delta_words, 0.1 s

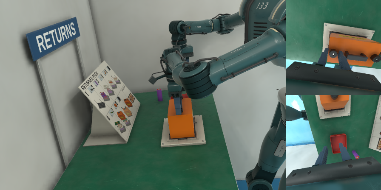R 125 402 1359, 0 100 0, -100 0 0, 37. L 69 462 1073, 0 100 1, 21 -1 98, 33. Base. Camera 593, -5 34 94, 99 15 0

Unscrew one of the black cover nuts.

R right 0 L right 1 down 1 cw 29
